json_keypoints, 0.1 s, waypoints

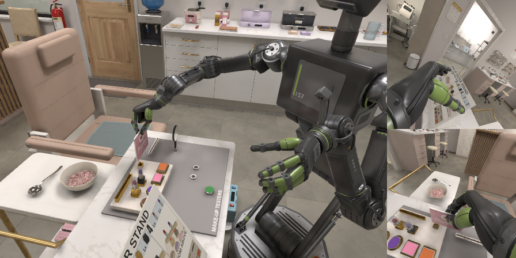R 574 -376 176, 37 29 -88, 68 -74 4, 0, tips 15 38 124, 23 52 125, 6 52 125, -10 42 56, -22 41 51. L 507 151 379, 79 -54 -29, -60 -78 -17, 96, tips 15 12 123, 21 -106 124, 4 -106 125, -13 -107 122, -28 -104 102. Base. Camera 860 415 738, -47 -69 -56, -84 55 2
{"right": {"points": [529.8, -411.3, 281.7, 567.7, -368.9, 175.5, 581.2, -383.6, 176.3], "thumb": [15.1, 38.0, 123.9], "index": [23.5, 52.1, 125.2], "middle": [6.3, 52.4, 125.3], "ring": [-10.1, 42.1, 56.3], "little": [-21.7, 41.4, 51.3]}, "left": {"points": [412.0, 215.6, 413.8, 472.1, 105.2, 369.5, 541.5, 196.1, 389.0], "thumb": [15.0, 12.0, 123.1], "index": [21.1, -105.6, 124.2], "middle": [4.0, -106.2, 125.3], "ring": [-12.6, -106.9, 121.5], "little": [-28.1, -104.4, 102.2]}, "base": [0.0, 0.0, 0.000]}

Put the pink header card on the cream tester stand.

{"right": {"points": [567.6, -376.6, 282.4, 605.3, -335.2, 175.8, 619.5, -350.4, 177.0], "thumb": [17.1, 51.8, 119.2], "index": [21.8, 45.2, 122.5], "middle": [5.2, 45.8, 121.4], "ring": [-10.6, 41.6, 56.7], "little": [-21.0, 40.6, 52.1]}, "left": {"points": [411.8, 216.5, 413.2, 471.9, 106.0, 369.2, 541.3, 196.9, 388.7]}, "base": [0.1, -0.1, 0.000]}
